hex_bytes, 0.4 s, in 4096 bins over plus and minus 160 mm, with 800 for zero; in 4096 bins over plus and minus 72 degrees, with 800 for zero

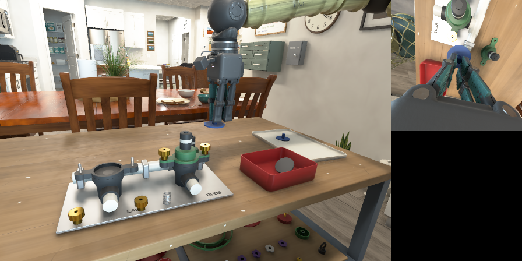R 68 132 551, 1 100 0, -36 0 93, 11. Camera 1105, 1 31 95, 100 -4 0

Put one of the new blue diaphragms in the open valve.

C9F7826E5800800800EC9
